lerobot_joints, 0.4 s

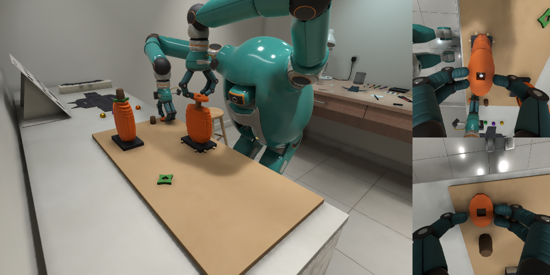R joints 104 87 -81 136 91 -77 -14, 376 -235 821, 0 1 -100, 6 100 0, 42, tips 0 -31 130, 12 29 131, -12 28 131. L joints 150 56 -95 113 -58 78 81, 401 41 994, 0 -2 -100, 100 -1 0, 37, tips 0 27 130, 12 -27 130, -12 -27 131. Torso joints 376. Base. Camera 853 632 1206, -57 -69 -44, -77 63 1
{"right_j1.pos": 104.2, "right_j2.pos": 87.2, "right_j3.pos": -80.7, "right_j4.pos": 135.8, "right_j5.pos": 90.7, "right_j6.pos": -76.6, "right_j7.pos": -13.8, "right_grip.pos": 34, "right_thumb_x.pos": 0.0, "right_thumb_y.pos": -30.9, "right_thumb_z.pos": 130.1, "right_index_x.pos": 11.5, "right_index_y.pos": 28.7, "right_index_z.pos": 130.7, "right_middle_x.pos": -11.5, "right_middle_y.pos": 28.5, "right_middle_z.pos": 130.6, "left_j1.pos": 149.7, "left_j2.pos": 56.2, "left_j3.pos": -95.5, "left_j4.pos": 113.4, "left_j5.pos": -57.8, "left_j6.pos": 77.6, "left_j7.pos": 81.4, "left_grip.pos": 29, "left_thumb_x.pos": 0.0, "left_thumb_y.pos": 27.3, "left_thumb_z.pos": 129.8, "left_index_x.pos": 11.5, "left_index_y.pos": -26.9, "left_index_z.pos": 130.5, "left_middle_x.pos": -11.5, "left_middle_y.pos": -26.7, "left_middle_z.pos": 130.7, "t1.pos": 375.9, "forward.pos": 0.0, "left.pos": 0.0, "turn_left.pos": 0.0}

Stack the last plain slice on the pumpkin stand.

{"right_j1.pos": 104.2, "right_j2.pos": 87.3, "right_j3.pos": -80.7, "right_j4.pos": 135.8, "right_j5.pos": 90.7, "right_j6.pos": -76.6, "right_j7.pos": -13.8, "right_grip.pos": 32, "right_thumb_x.pos": 0.0, "right_thumb_y.pos": -29.3, "right_thumb_z.pos": 129.6, "right_index_x.pos": 11.5, "right_index_y.pos": 28.9, "right_index_z.pos": 130.5, "right_middle_x.pos": -11.5, "right_middle_y.pos": 28.1, "right_middle_z.pos": 130.5, "left_j1.pos": 147.9, "left_j2.pos": 55.8, "left_j3.pos": -96.5, "left_j4.pos": 115.1, "left_j5.pos": -60.2, "left_j6.pos": 75.3, "left_j7.pos": 82.6, "left_grip.pos": 18, "left_thumb_x.pos": 0.0, "left_thumb_y.pos": 20.8, "left_thumb_z.pos": 127.2, "left_index_x.pos": 11.5, "left_index_y.pos": -21.6, "left_index_z.pos": 128.8, "left_middle_x.pos": -11.5, "left_middle_y.pos": -21.4, "left_middle_z.pos": 128.9, "t1.pos": 375.9, "forward.pos": -0.2, "left.pos": -0.1, "turn_left.pos": 0.0}
